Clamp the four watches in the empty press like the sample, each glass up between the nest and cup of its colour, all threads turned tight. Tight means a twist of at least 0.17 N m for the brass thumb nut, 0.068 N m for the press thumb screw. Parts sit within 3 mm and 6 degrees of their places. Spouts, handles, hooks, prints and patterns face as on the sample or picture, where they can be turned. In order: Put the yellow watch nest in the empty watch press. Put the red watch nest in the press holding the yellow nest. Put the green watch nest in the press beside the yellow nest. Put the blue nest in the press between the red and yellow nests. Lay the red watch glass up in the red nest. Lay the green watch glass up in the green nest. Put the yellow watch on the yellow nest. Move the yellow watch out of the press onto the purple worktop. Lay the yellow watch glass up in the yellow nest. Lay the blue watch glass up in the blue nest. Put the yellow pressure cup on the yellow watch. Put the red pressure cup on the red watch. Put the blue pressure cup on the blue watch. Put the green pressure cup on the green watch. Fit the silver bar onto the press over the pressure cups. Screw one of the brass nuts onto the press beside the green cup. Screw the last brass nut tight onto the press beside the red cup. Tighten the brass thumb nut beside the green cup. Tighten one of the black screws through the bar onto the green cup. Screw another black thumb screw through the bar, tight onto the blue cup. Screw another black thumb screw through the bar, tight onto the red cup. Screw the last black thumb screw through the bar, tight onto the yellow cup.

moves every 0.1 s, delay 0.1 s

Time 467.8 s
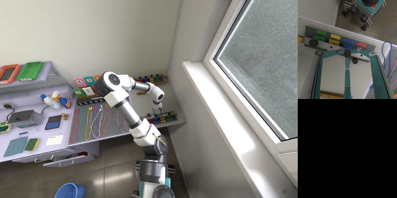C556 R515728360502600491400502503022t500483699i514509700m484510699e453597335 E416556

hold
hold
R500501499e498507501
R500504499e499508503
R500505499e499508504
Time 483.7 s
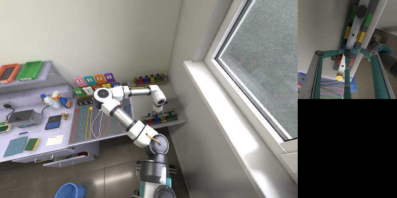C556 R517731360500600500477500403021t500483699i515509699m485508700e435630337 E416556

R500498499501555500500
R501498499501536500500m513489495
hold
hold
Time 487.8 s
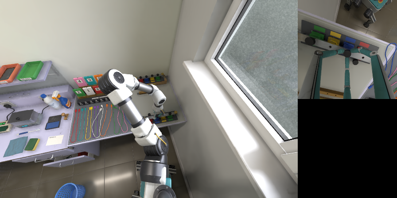C556 R517731361500600500400500494024t500481700i516509700m484509699e458594336 E416556

R500498499500524500500t500504499i496497499m504499499
R501499499500545500500t500509497i491495496m509495496e484518504
R501499499500562500500i490495496
R501499499500573501500t500507498
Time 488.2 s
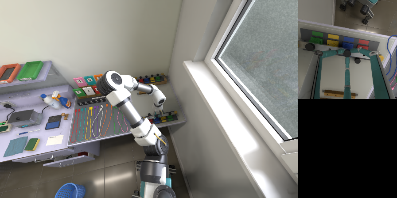C556 R516731361500600500405500531022t500482699i515508699m485509699e454598336 E416556

R501499499501578501500t500507498i489495496m509494497
R501498499501580500500t500508498i488494496m511493497
R501498499500581500500t500510497i487494495m512492496e481527502
R501498499500581500500i486493495
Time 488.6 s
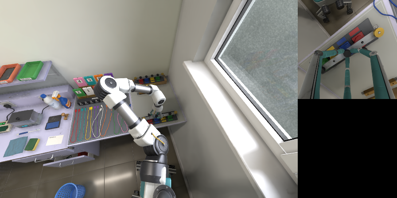C556 R516731361500600500460500592022t500483699i515508699m485509699e446607337 E416556

R501499499500581501500m512492495
R501499499501581501500
R501499499501581501500e488522503
R501498498500581500500
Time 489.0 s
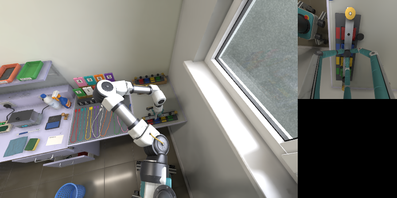C556 R517731361500600500544500590022t500483699i515508699m485509699e442614337 E416556

R501498498500581500500
R501499498500581501500e493518503
R501499498501581501500
R501498498501581501500
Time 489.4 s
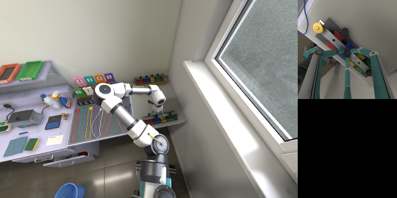C556 R517731360500600500597500524021t500483699i515508699m485509699e439620337 E416556

R500498498500581500500
R500498499500581500500i486494495m512491496
R500499499500581500500e496514501
R500499499500581501500
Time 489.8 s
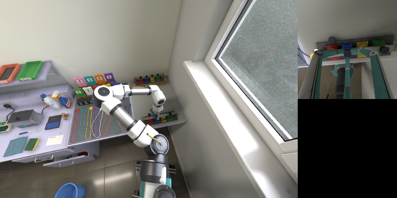C556 R517731360500600500581500441022t500483699i515508699m485509699e437625337 E416556

R500499499500581501500i485494494
R500499499500581501500
R500498499500581500500
R500498499500581500500
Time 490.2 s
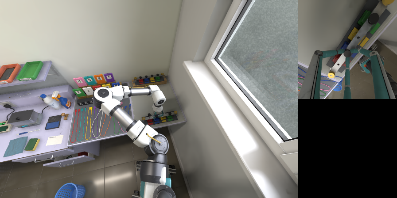C556 R516732360500600500507500400021t500483699i515509699m486509699e436629337 E416556

R500498499500579500500
R500498499500568500500
R500498499500555500500
R500498499501535500500e500502500
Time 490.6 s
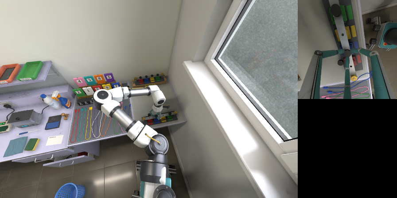C556 R516732360500600500436500423021t500483699i515508699m485508699e434632337 E416556

R500498499501519500500
hold
hold
hold
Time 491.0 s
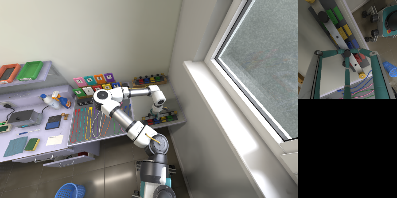C556 R516731360500600500424500435021t500483699i515508699m485508699e434632337 E416556

hold
R501498499500499500500t500507498i489496496m509494496
R500498499500496500500t500502499i496499499m503498499
R500498499500487500500t500499500i501500500m499500500
R500498499500475500500t500499500i501501500m499501500
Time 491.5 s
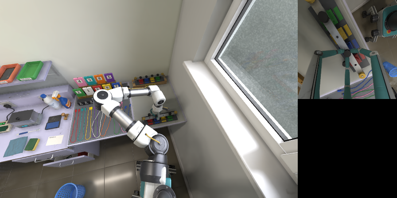C556 R516731360500600500426500433024t500481699i516509699m484508699e434632337 E416556

R501498499500457500500t500499500i502501500m499501500
R501499499500441500500t500498500i502501500m498502500
R501499499500430500500t500497500i502501500
R501499499500425500500t500498500i502501500m497502500e504491502
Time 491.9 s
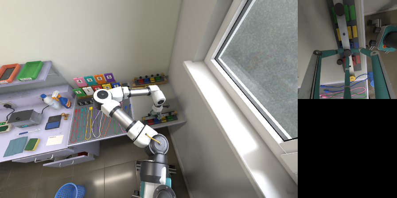C556 R516731360500600500471500404029t500479699i518510699m482510699e435630337 E416556

R501499499500423500500i502501500
R501499499500423500500t500499500m498501500
R501499499500422500500i501501500
R501499499500422500500e504489501
